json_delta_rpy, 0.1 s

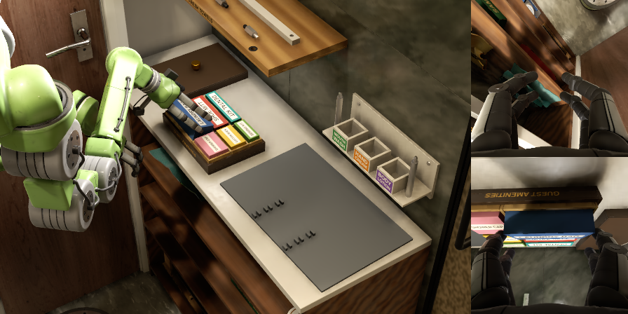R 530 179 888, 63 2 -78, -4 100 -1, 126, tips 18 -76 146, 18 75 146, -18 70 147, -18 -71 147. L 349 204 741, 37 1 -93, -70 66 -27, 37, tips 18 26 147, 18 -26 147, -18 -26 147, -18 26 147. Base. Camera -105 -1255 2152, 35 65 -68, 88 -48 -1

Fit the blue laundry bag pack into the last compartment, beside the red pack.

{"right": {"grip": 0.94}, "left": {"grip": 0.30}}
